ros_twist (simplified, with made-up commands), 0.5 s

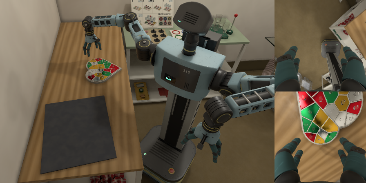R -1 -727 125, 0 5 -100, 100 -7 -1, 99, tips 19 -58 131, 19 57 131, -19 58 131, -19 -58 131. L 405 245 285, 0 0 -100, 0 -100 0, 112, tips 19 66 131, 19 -66 131, -19 -66 131, -19 66 131. Base. Camera 912 262 995, -60 -38 -70, -57 82 4

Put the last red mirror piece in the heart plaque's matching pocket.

right_twist: {linear: {x: 0.064, y: 0.025, z: 0.060}, angular: {x: 0.17, y: -0.02, z: 0.00}}
right_gripper: {position: 0.100}
right_thumb: {thumb_x: 0.000, thumb_y: 0.000, thumb_z: 0.000}
right_index: {index_x: 0.000, index_y: 0.000, index_z: 0.000}
right_middle: {middle_x: 0.000, middle_y: 0.000, middle_z: 0.000}
right_ring: {ring_x: 0.000, ring_y: 0.000, ring_z: 0.000}
left_twist: {linear: {x: 0.001, y: 0.000, z: 0.000}, angular: {x: 0.00, y: 0.00, z: 0.00}}
left_gripper: {position: 0.112}
left_thumb: {thumb_x: 0.000, thumb_y: 0.000, thumb_z: 0.000}
left_index: {index_x: 0.000, index_y: 0.000, index_z: 0.000}
left_middle: {middle_x: 0.000, middle_y: 0.000, middle_z: 0.000}
left_ring: {ring_x: 0.000, ring_y: 0.000, ring_z: 0.000}
cmd_vel: {linear: {x: 0.000, y: 0.000}, angular: {z: 0.000}}
